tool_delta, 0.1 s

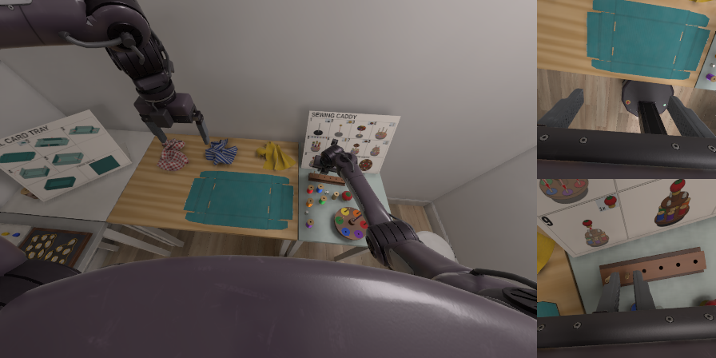R 265 734 502, 10 94 33, 96 0 -28, 17. L -229 358 348, 0 100 0, 100 0 -5, 110. Base. Camera 821, 0 85 52, 100 0 0

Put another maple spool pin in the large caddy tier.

R499500504500500500500 L500500500500500500500 B500500500
